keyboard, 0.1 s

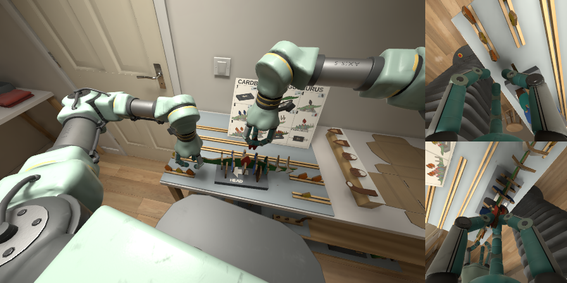R 142 358 319, 1 100 2, -15 2 -99, 1, tips 0 -11 145, 5 5 144, -5 5 143. L -79 464 302, 0 100 -1, 19 1 98, 24, tips 0 20 146, 17 -10 147, -17 -10 147. Base. Camera 585, 0 75 66, 100 0 0

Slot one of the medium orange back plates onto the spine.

R> a2 f6 w1 z25 L> a3 f15
